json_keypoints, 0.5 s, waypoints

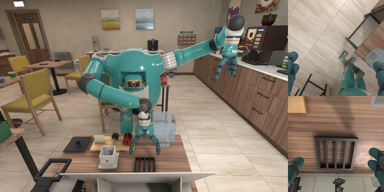R 484 76 73, 19 0 -98, -7 100 -2, 114, tips 0 -66 146, 12 65 147, -12 65 147. L 283 494 404, 0 0 -100, 58 -82 0, 126, tips 0 75 145, 12 -74 147, -12 -74 147. Base. Camera 999 91 601, -91 -3 -41, -2 100 -2
{"right": {"points": [460.3, 75.6, 190.9, 488.5, 8.5, 74.3, 478.5, 142.5, 72.2], "thumb": [0.0, -66.3, 145.6], "index": [11.5, 65.3, 146.7], "middle": [-11.5, 65.1, 146.9]}, "left": {"points": [282.2, 493.7, 524.2, 324.5, 434.0, 404.2, 240.5, 553.5, 404.1], "thumb": [0.0, 75.1, 145.4], "index": [11.5, -74.0, 146.6], "middle": [-11.5, -74.0, 146.6]}, "base": [0.0, 0.0, 0.000]}

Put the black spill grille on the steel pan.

{"right": {"points": [459.4, 78.3, 186.8, 481.7, 9.2, 70.2, 483.5, 143.1, 68.0], "thumb": [0.0, -65.7, 145.7]}, "left": {"points": [282.2, 493.6, 524.2, 324.5, 434.0, 404.3, 240.5, 553.5, 404.2]}}
